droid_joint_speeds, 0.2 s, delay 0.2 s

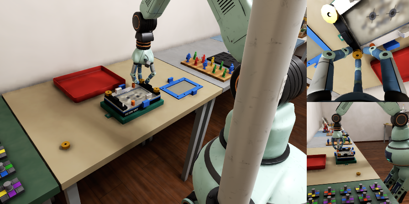R joints 10 31 103 2 38 -42, 476 -84 77, 0 0 -100, 86 51 0, 30, tips 0 -24 147, 20 12 147, -19 12 147. Torso joints 268. Base. Camera -133 478 509, 57 -61 -55, -69 -72 8

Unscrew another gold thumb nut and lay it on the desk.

[0.00, 0.00, -0.01, -0.02, 0.01, 2.30, 0.78, 0.000, 0.000, 0.000, 0.000, 0.000, 0.000, 0.000, 0.000, 0.000, 0.000, 0.000, 0.000, 0.00]
